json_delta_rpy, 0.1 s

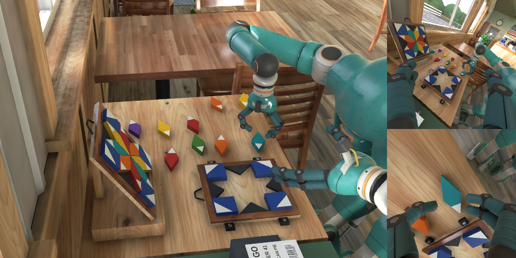R 357 -181 40, 0 1 -100, -70 72 0, 47, tips 0 -32 130, 12 32 131, -12 32 131. L 490 251 298, 20 -96 -21, -90 -26 35, 126, tips 0 75 145, 12 -74 147, -12 -74 147. Base. Camera 925 829 801, -27 -79 -55, -95 32 1

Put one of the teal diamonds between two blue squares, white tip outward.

{"right": {"position": {"x": 0.7, "y": 1.2, "z": -1.5}, "rotation": {"roll": 0.0, "pitch": 0.0, "yaw": -0.2}, "grip": 0.38}}
